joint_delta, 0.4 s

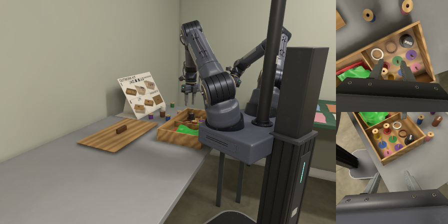R joints 54 35 31 94 -4 62 -115, 427 -322 170, 0 59 -81, 100 0 0, 60. L joints -31 59 -1 80 -20 53 41, 489 -57 136, 0 0 -100, -7 -100 0, 44. Torso joints 580. Base. Camera -517 898 510, 75 -59 -30, -61 -79 1

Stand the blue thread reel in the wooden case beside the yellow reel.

R500499500502500498501500 L500499500502500499500500 B537412631
